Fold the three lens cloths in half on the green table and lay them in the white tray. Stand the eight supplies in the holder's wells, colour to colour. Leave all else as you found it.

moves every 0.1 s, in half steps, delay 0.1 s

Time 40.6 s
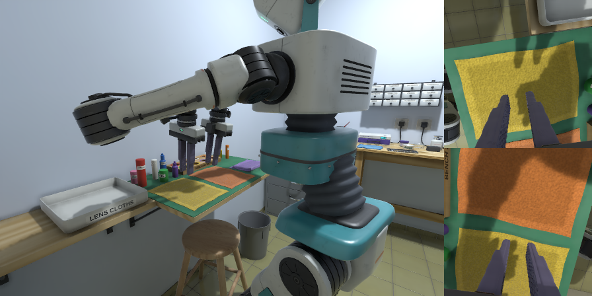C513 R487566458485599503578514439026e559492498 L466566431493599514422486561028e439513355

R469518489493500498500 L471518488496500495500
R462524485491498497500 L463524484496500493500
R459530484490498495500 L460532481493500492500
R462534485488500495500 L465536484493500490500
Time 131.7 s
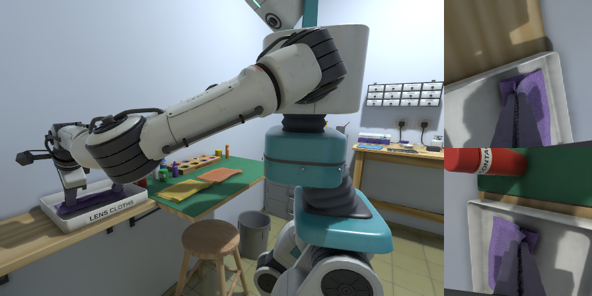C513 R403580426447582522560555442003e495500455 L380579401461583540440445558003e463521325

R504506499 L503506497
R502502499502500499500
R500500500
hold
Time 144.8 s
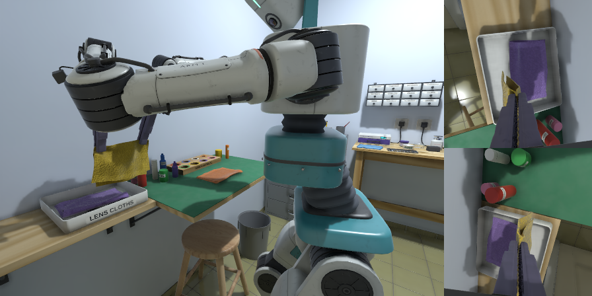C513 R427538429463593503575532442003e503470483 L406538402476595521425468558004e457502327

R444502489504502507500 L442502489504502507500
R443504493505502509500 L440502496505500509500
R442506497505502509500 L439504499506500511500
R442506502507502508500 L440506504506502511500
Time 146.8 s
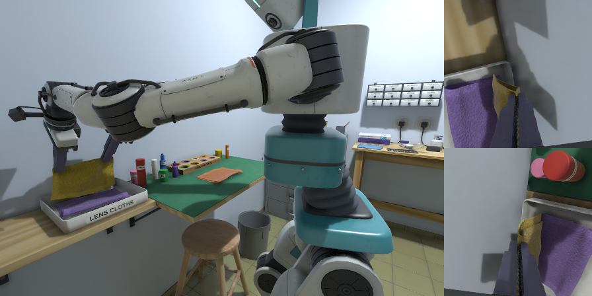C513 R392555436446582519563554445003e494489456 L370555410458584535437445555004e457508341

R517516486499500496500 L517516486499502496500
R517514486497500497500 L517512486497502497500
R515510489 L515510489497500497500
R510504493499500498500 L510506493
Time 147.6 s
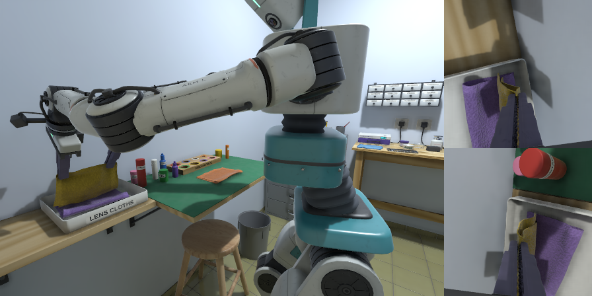C513 R396559432448584517565552444003e494489459 L374559406461586534435448556004e458511335

R500500500 L500500500
hold
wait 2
R503500497 L503502497
R508502493499500498500 L508504493497500499500
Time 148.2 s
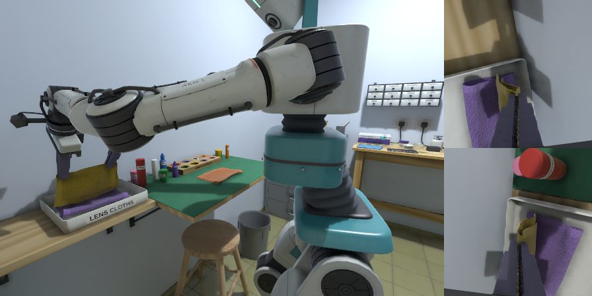C513 R397559432448584517565552444003e494489459 L375559406461586534435448556004e458511335

R513506489497500497500 L513506489497500497500e500494485
R517508486497500497500 L517508488497500497500e502498480
R520510485497500497500 L520510485497500497500
R524512484496500495500 L524514482496500495500
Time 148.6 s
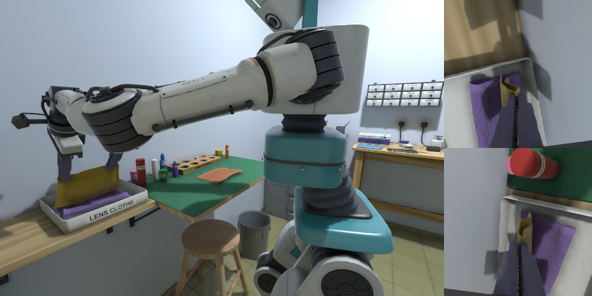C513 R399560429450585516566550443003e494489460 L377560404462587532434450557004e458511332

R524516482e502498506 L524516482
R522520483497500497500e501498504 L522518483499500496500
R520520483497500497500e501502504 L520520483
R519520486497498497500e499504503 L519520486497498497500
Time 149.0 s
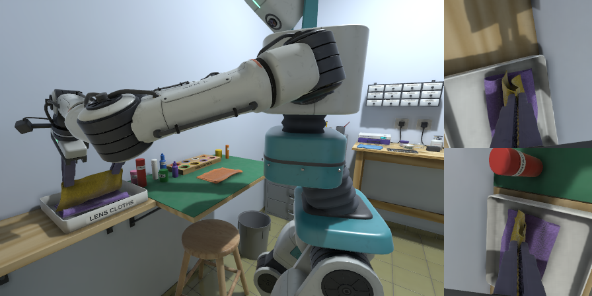C513 R404564426452586514567547442003e495489461 L382564400465588531433453558004e460513327

R517522486 L519524486
R517524488499498498500 L519522486497498499500
R517526488 L519524486
R515524489499500498500 L517524486499500498500
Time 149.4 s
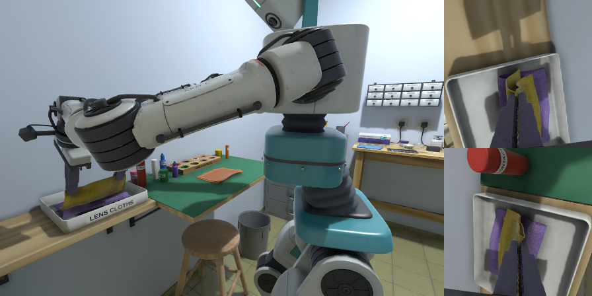C513 R408569422453588512569545443003e495490462 L387569396465589529432455557004e462516322

R515524487497500499500 L515526487499500496500
R515526487497500499500 L515526489
R515526489499500498500 L515526489
R515526489499500498500 L515526489497500499500
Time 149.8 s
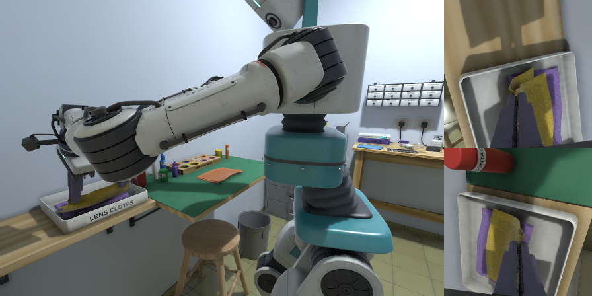C513 R411574420454588511569543442003e495492462 L390574394467590528431457558004e463518320

R513522489 L511524490
R510520493 L510520493
R506516494 L506514494
R505510496 L503508497
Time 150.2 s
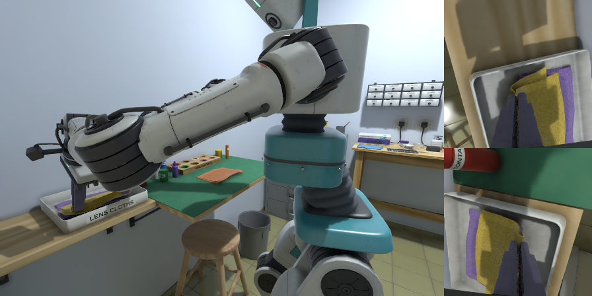C513 R414579418455588511569543442003e495495461 L393579392467591527430458558004e465520317

L502504499
L502502499
R500500500499500498500
hold
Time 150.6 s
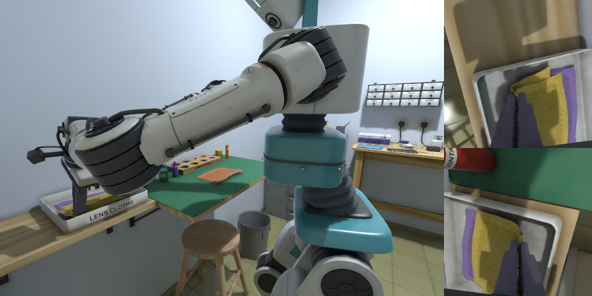C513 R415580418455588511569543442003e495495461 L393580391467591527431457558004e465521317

hold
R500500500498498501500 L502500499499498498500
R500500500497496499500 L503500497499496498500
R498498501497494497500 L505498496497494497500
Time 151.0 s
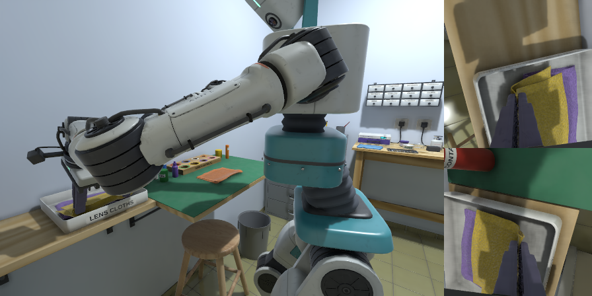C513 R415580417455589510570542442003e495496461 L393580391468591527430458558004e465521317

R498498501496492495500 L506500494494492496500
R500500500496490493500 L508500493494490494500
R501500502494490494500 L508498493496490493500
R501500502494492494500 L509498495496490493500
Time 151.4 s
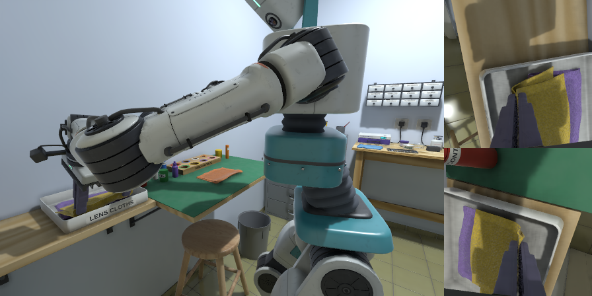C513 R415580417459591504576537446003e495496464 L395580390470593522425463554004e464520318

R502500499496492495500 L509500495496492495500
R502500499499494496500 L507500496497494497500
R500500500499496498500 L505500496497496497500
R500500500499498498500
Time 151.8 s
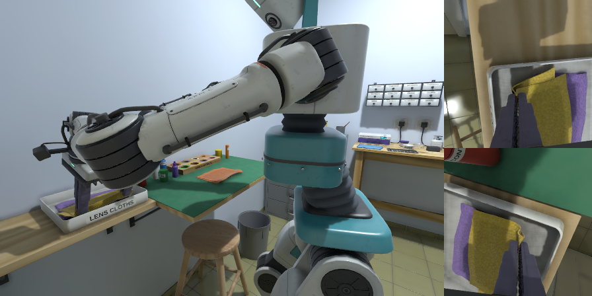C513 R415580418461592500579533449003e495497465 L397580389471594518421466551004e464520319

hold
hold
R500500500500500500518 L500500500502500499518
hold
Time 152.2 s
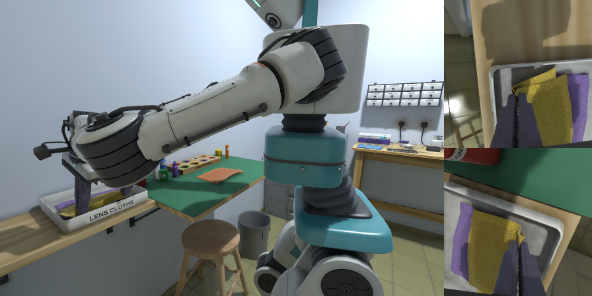C513 R415580418462593500580533449003e495497465 L397580389472595517420467551004e464519319

L499500498500500500500
hold
hold
hold
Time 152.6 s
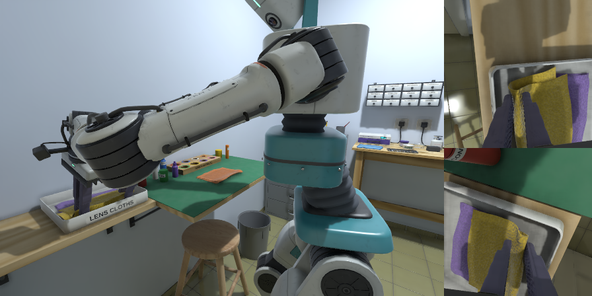C513 R415580418462593500580533449021e495497465 L397580389472594518420467551022e464519319

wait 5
L501500502
hold
hold
hold
R501496497 L502496499
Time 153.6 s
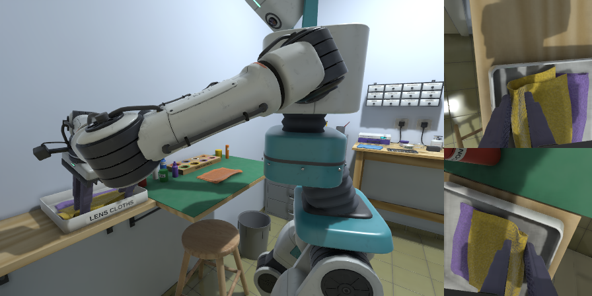C513 R415580418462593500580533449021e495497465 L397580389472594518420467550022e464519319

R503492497499502498500 L501492497499502498500
R505488496 L503486497
R507484496497502497500e499486503 L503484497497502497500
R507480496497502497500e499484503 L503478497497502497500
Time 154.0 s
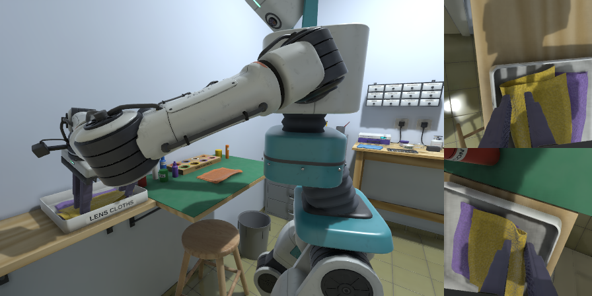C513 R416578417463593499580531448021e495495465 L397577388474595517420469552022e463518319

R505474496497504497500e498484501 L504474499497504497500
R508468498499504496500e501478504 L504468501499504496500
R509462501499504496500 L504464505499504496500
R508464504499504498500 L504464507499504498500
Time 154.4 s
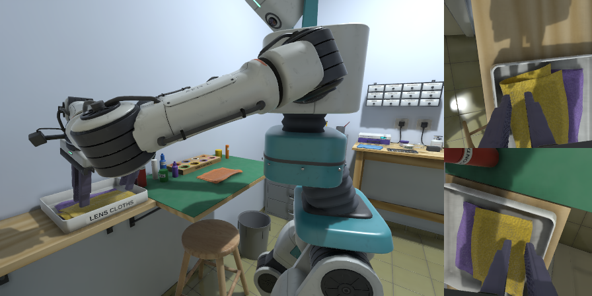C513 R417572416465594499579529446021e495492466 L398572388476596516421471554022e462516320

R508472504 L504470507
R505478503500502500500 L503478503500502500500
R505486503 L503488503
L501494502
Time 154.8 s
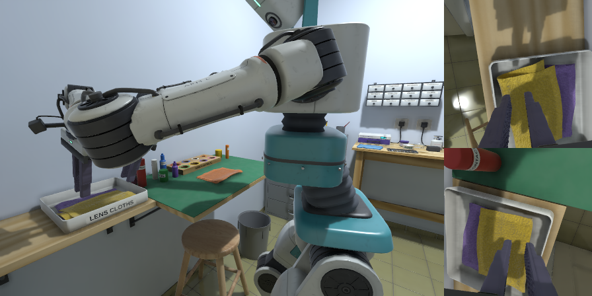C513 R419566417466594499578528444021e496488468 L399566389477596517422472556022e461513321

hold
hold
R500500500
L498502501500500500495
L494508502497502499500
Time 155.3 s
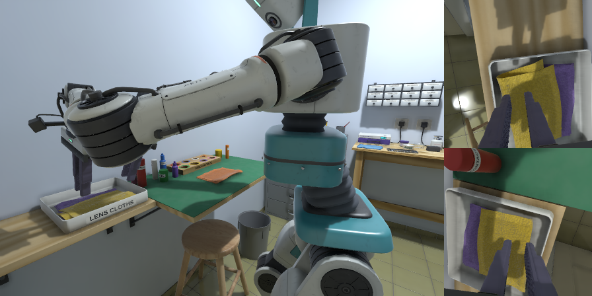C513 R419565417466594499578528444021e496488468 L399565390477596517422472556022e461513321

L490516503
L485526507499502498495
L479534507499502498500
L477540507499502498497
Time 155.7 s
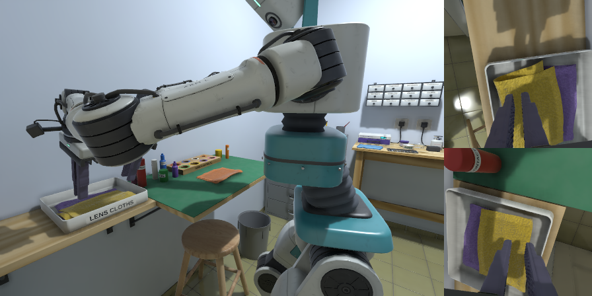C513 R419565417466594499578528444021e496488468 L396570391479596516422474557012e461513324

L479540507497502499500
L487536504497504499497
L494530502
L499528498
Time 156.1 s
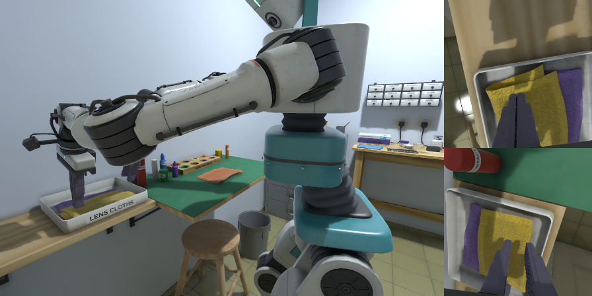C513 R419565417466594499578528444021e496487468 L393578392481597515423476559000e460515330

L500526500
L500520500
L500514500
L500510500
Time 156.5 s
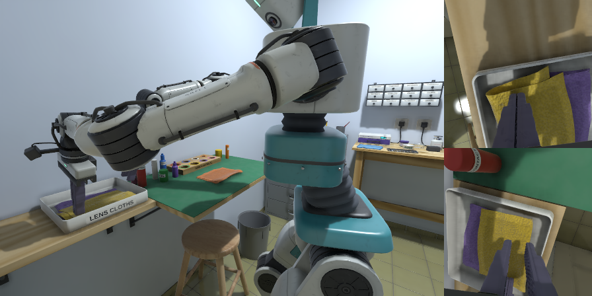C513 R419565417466594499578528444021e496488468 L393583392481597515423476560000e461517330

L501506502
hold
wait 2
L501500497
L503500497
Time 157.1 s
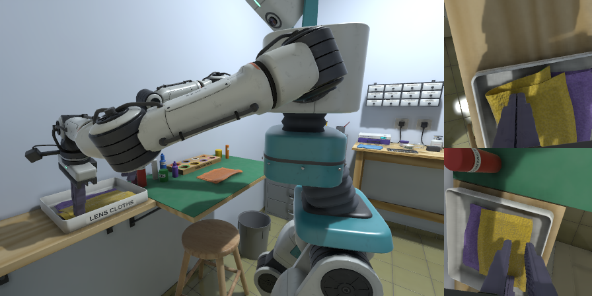C513 R419565417466594499578528444021e496488468 L393584392481597515423475559000e461518331

L505500496499500498500
L507500496
L508500493499500498500
L510502491497500499500
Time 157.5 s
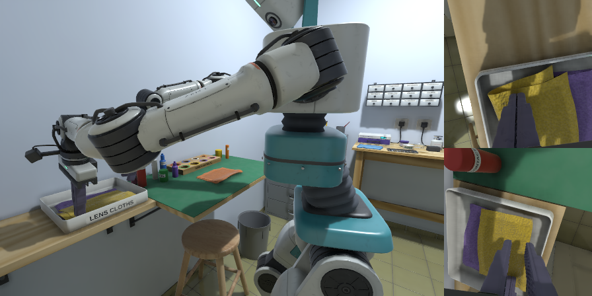C513 R419565417466594499578528444021e496488468 L394584391481597515423476560000e461518329

L511500490497500499500
L512500492
L508500493499500498500
L506500494
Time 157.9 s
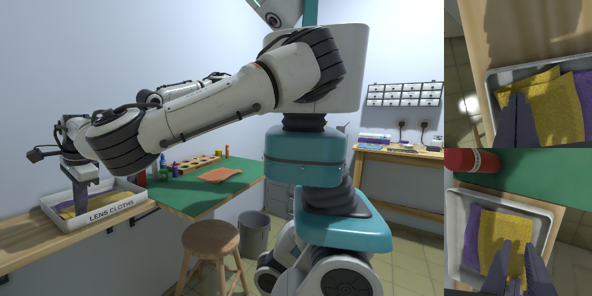C513 R419565417466594499578528444021e496488468 L396584389482597513423478560000e462518327

L505500496499500498500
L505500496
hold
hold
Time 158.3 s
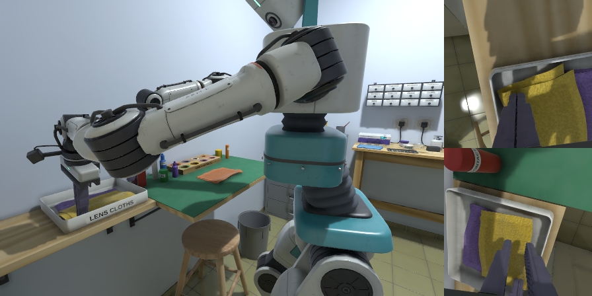C513 R419565417466594499578528444021e496488468 L397584388483598513423479560000e462519326

hold
L501492502
L501482502501498502500
L501470502
L503462503503498503500
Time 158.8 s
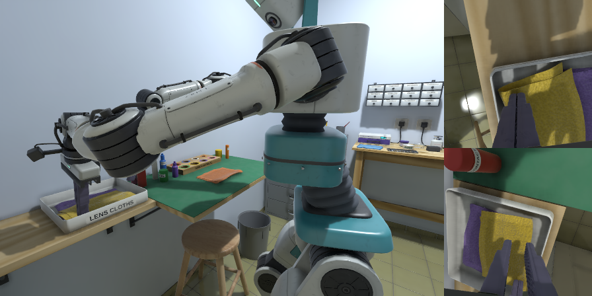C513 R419565417466594499578528444021e496488468 L398582388483598513423478559000e462518326

L504452505504498505500
L506448504504498505500
L506446504503498503500e495478485
L506450504503498503500
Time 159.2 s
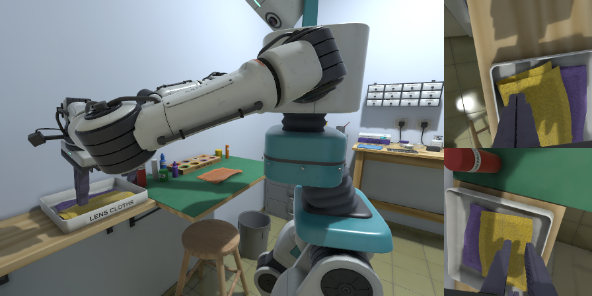C513 R419565417466594499578528444021e496488468 L398572389479597515423474558000e462516322

L503468501
hold
hold
hold
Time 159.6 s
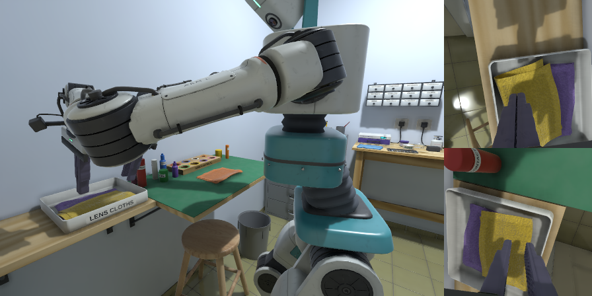C513 R419565417466594499578528444021e496488468 L399565390477596516422472557000e461513321

R509498508499500498510 L509498510500500500532
R520496517499502498500 L519496519499500498500
R533494529499502498500 L533494529499500496500
R544494538499502496500e518482555 L544492538501502496500
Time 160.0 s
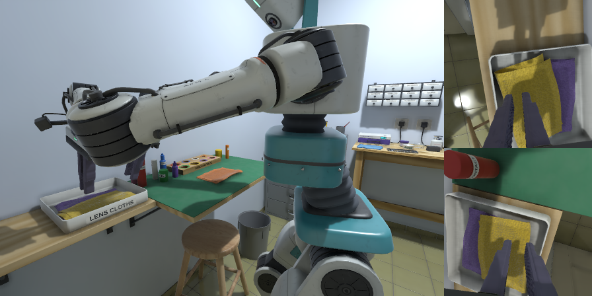C513 R422565420467594499578527443024e496487471 L402565392478596516422473557025e461513322

R555494546498502494500e525476564 L553492546501502496500
R562492549500502494500 L560494550501502496500
R565494553500502494500 L563494553498502494500
R567496552500502494500 L565496553498502494500
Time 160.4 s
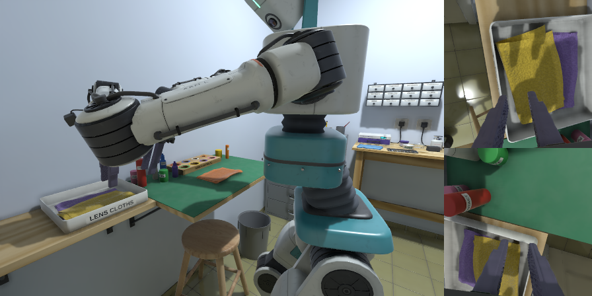C513 R436563431470595499578524442031e503482488 L416563404482597516422476558032e460514327

R569500551500502494500 L567498552500502494500
R570502549500502494500 L568504549
R572504548500502494500e542488554 L571504551499502496500
R573506550500502494500e546486552 L573504550498502494500
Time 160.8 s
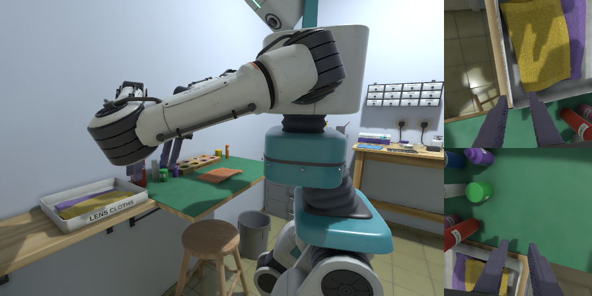C513 R449563441473596499578522441031e510480499 L428563414485597516422478559032e460516332

R574506548499500492500 L574506548500502494500
R575508545501500491500 L574508548500502494500
R575510545502502493500 L573510546498500494500
R574510548500502494500 L573508546499500496500
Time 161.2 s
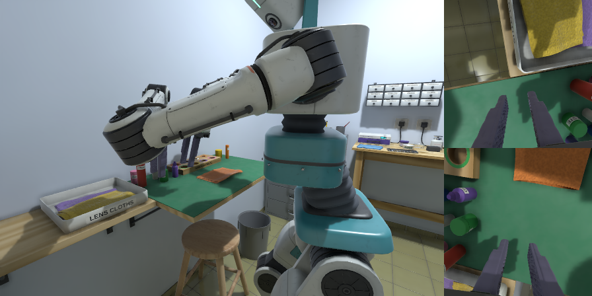C513 R467565453478597500578518440031e523479513 L447565426490598515422482560032e461519343

R574510548500502494500 L574510548499502496500
R574510548500502494500 L574510548499502496500
R570512549e569504537 L570512549499500496500
R568512549501500496500e569502530 L568512549499500496500
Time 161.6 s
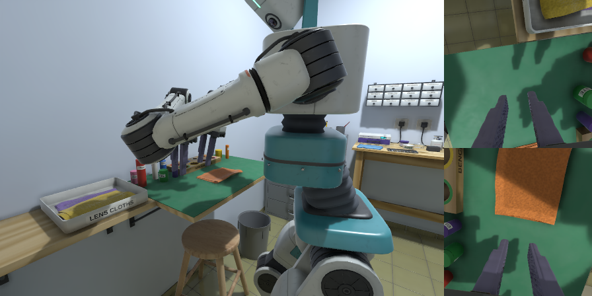C513 R483567464481598500578515439031e538480522 L463567437492599515422485560032e463521355

R566512548502500493500 L564512549499502496500
R561512547 L560512550
R560512548501502496500 L558512551499500498500e520498555
R558514551501502496500 L558512551499500498500
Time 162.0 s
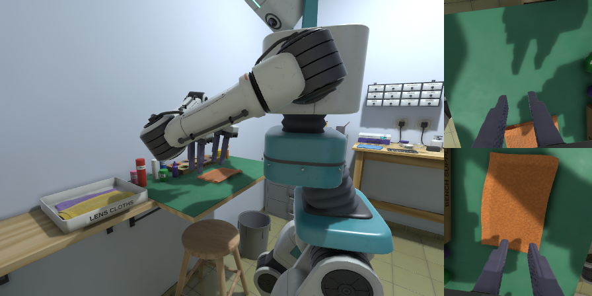C513 R495569473484599500578513439031e551482527 L475570446494599514422487561032e467523364

R558516551501502496500 L558514549499502498500
R558518549501500496500 L558520549499502498500
R559524546501500496500 L557524547499500498500
R558530542 L556528543499500498500
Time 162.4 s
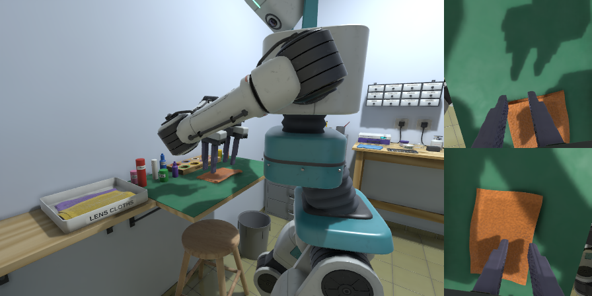C513 R508573484486599501578511439031e570487531 L487573457495599512422489562032e473523376

R546532532 L546532532
R532532521 L534532521
R521534512 L521532512e509502508
R513534506 L511532507e499492503
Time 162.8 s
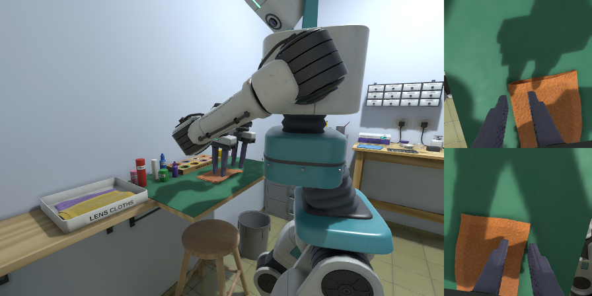C513 R517580490487599501578511438031e585491530 L496580463496599512422489562032e479525383

R505526503 L503526503e497496499
R500518500 L500518500e499502498
R500512500 L499514498
R500510500 L499512498
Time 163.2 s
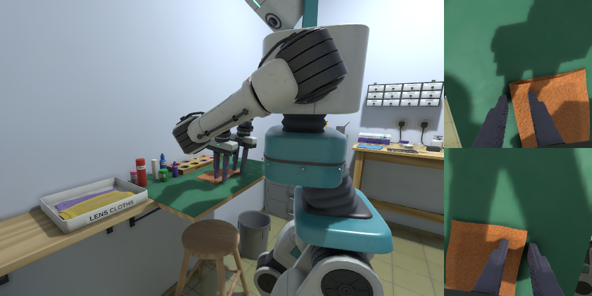C513 R518585491487599501578511439031e585492530 L497585464496599512422489562032e479524384

R500508500 L500508500
R500506500 L500506500
hold
hold
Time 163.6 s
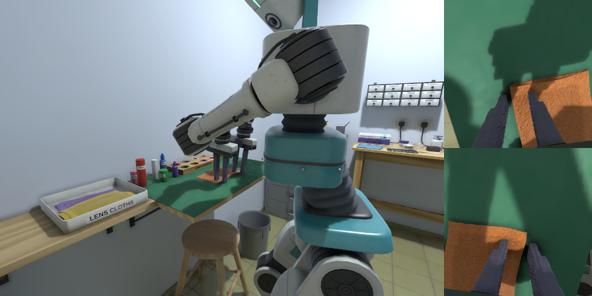C513 R518587491487599501578511438031e584492530 L497587464496599512422489562032e480525383

hold
R497500503500500500491 L497500503500500500490
R493502504 L494502506e496488506
R493502504
hold
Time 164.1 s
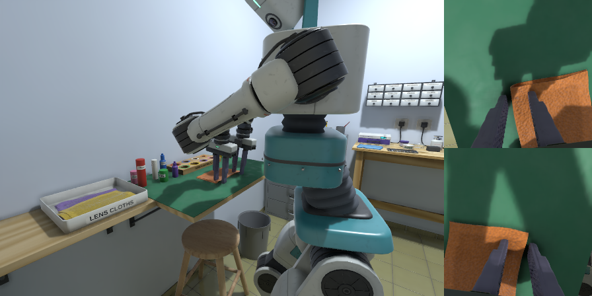C513 R517587491487599501578511438023e584492530 L496587464496599512422489562032e479524384

L498500501
hold
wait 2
R497500503500500500490 L497500503500500500490
R495500504500500500490 L493500504500500500490
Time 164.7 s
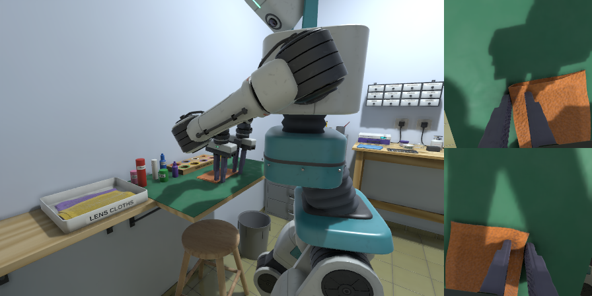C513 R517587492487599501578511438022e583492530 L496587465496599512422489562022e479524384

R495500504500500500490 L495500504500500500490
hold
hold
hold
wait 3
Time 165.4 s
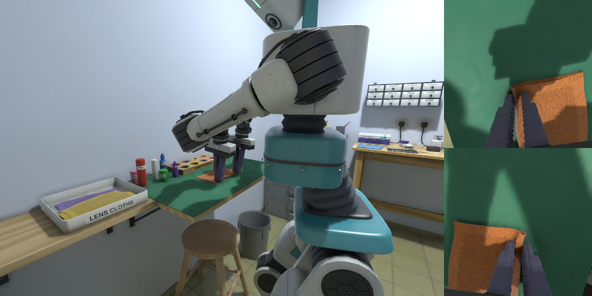C513 R516587492487599501578511438013e583492530 L495587465496599512422489562013e479523384

Le498494501
Le492482502
R500502500 Le487470504
R498502501500500500496 L496500501500500500496
R495500504 L495500504
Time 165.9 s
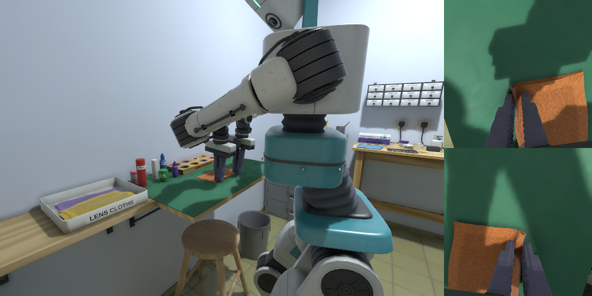C513 R516587492487599501578511438013e583492530 L495587465496599512422489562012e478520385

R494500506 L494500506
R495500504500500500497 L495500504500500500497
hold
R498500501500500500497
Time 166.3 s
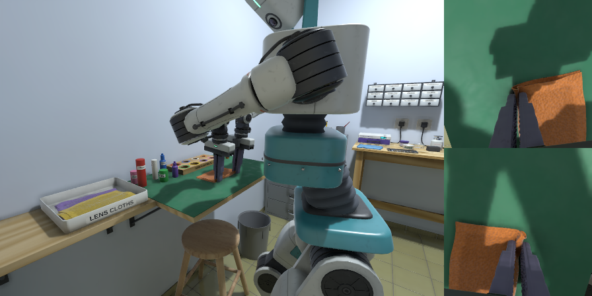C513 R516587493487599501578510438009e582492530 L495587466496599512422489562005e477519385

hold
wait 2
R499496503 L496500501
R497492503 L496494501
R497486503 L494486502501498502505
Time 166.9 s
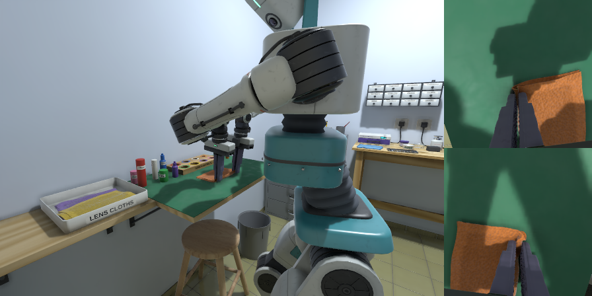C513 R515586493487599501578511438009e582492530 L495586466496599512422489562004e477519385

R497480503503500501500 L494482502501498502505
R493474504 L495476504
R491470505501498502500 L493470504501500502500
R489466506501498502500 L489466506
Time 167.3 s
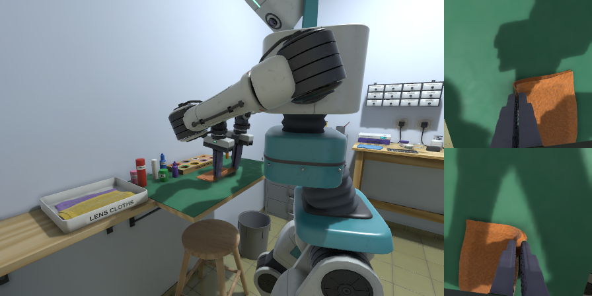C513 R514581494486599502578512439008e584491530 L493582467495599513422488561003e477517386

R488464508 L486462509503500501505
R482462510503500501500 L483462512503500503500
R479462513 L479462513
R477460514501500504500 L477460514501500502500
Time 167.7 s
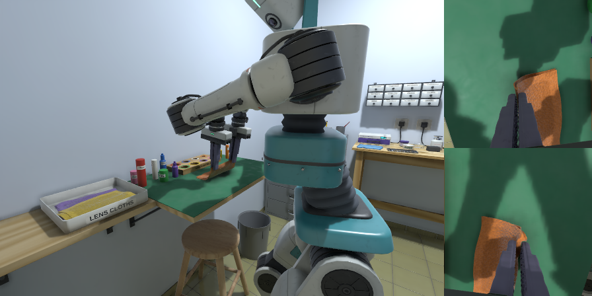C513 R511573495485599503578513439008e585490530 L490573469493599514422486561003e476513386

R477462514 L476460512501500504500
R477462514501500504500 L476462512503500503500
R476462510501500504500 L476462512503500503500e492466502
R477460507501500504500 L475460508e490454501
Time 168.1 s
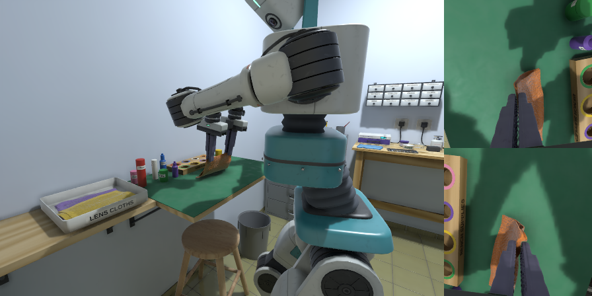C513 R506565498482598503578516440008e584489530 L485565471492598516422484561003e475508388

R477460505501500504500 L477460505503500503500e492464501
R472460498501500504500 L474460498e489476493
R471464488499500504500 L471462488e485480486
R469466483 L469466481501500502500
